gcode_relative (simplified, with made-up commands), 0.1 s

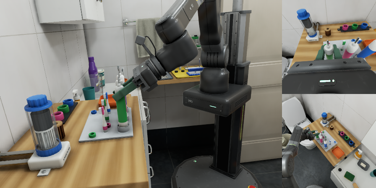R 714 41 124, 66 -55 -52, -64 -77 0, 27. Camera 1050 515 313, -64 -70 -32, -72 69 -7

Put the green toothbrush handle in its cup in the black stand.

G91 G1 X0.3 Y0.2 Z2.0 A0.0 B0.0 C0.0 S0.0
